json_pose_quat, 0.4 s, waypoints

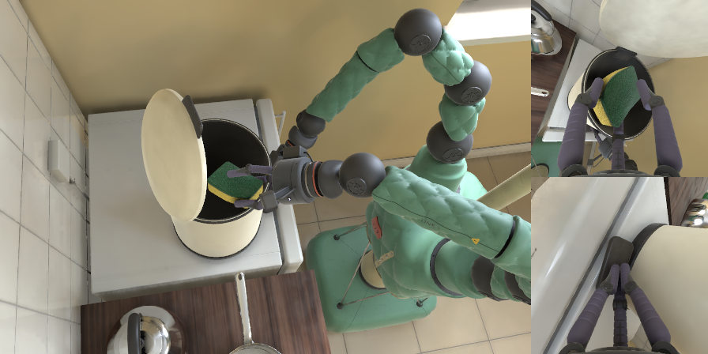R 513 -166 31, 50 51 -70, 8 78 62, 5. L 623 -44 426, 78 -26 -58, 42 -48 77, 55. Camera 698 272 1236, -14 -37 -92, -98 17 8
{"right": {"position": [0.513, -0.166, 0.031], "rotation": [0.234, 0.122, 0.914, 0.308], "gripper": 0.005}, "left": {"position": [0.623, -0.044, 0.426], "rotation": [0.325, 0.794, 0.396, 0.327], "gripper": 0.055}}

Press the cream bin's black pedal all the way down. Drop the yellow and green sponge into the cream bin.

{"right": {"position": [0.515, -0.165, 0.024], "rotation": [0.233, 0.123, 0.915, 0.304], "gripper": 0.007}, "left": {"position": [0.644, -0.113, 0.422], "rotation": [0.314, 0.790, 0.404, 0.338], "gripper": 0.054}}
